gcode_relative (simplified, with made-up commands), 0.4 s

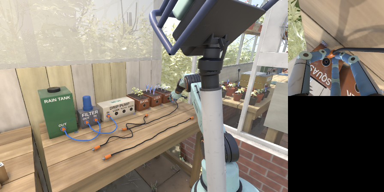R 508 -573 37, 49 -33 -81, 19 94 -27, 8, tips 0 -25 145, 2 2 145, -7 1 147. Base. Camera -129 603 527, 61 -72 -32, -76 -65 1

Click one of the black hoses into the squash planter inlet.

G91 G1 X17.1 Y1.8 Z8.1 A-0.6 B-2.1 C5.0 S26.6
